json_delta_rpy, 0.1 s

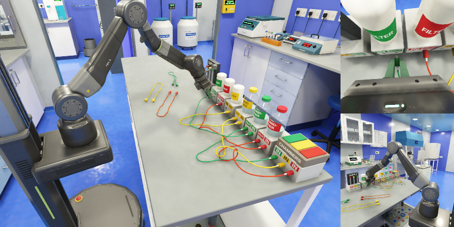R 754 -13 43, 46 -9 -88, -19 -98 0, 13. Base. Camera 125 -812 547, 37 77 -53, 90 -44 -2

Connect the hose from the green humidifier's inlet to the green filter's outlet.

{"arm": {"position": {"x": 1.7, "y": -0.1, "z": -1.9}, "grip": 0.00}}
